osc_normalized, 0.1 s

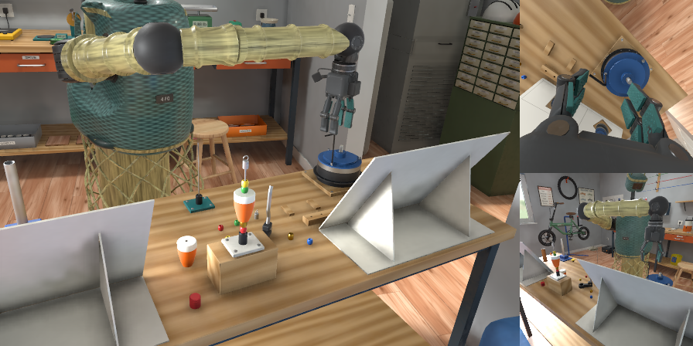R 686 298 203, 0 0 -100, -26 97 0, 67. Camera 1502 -578 613, -72 54 -44, 58 81 5

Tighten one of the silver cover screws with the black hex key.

[0.001, 0.000, -0.025, -0.002, -0.002, 0.306, -0.20]
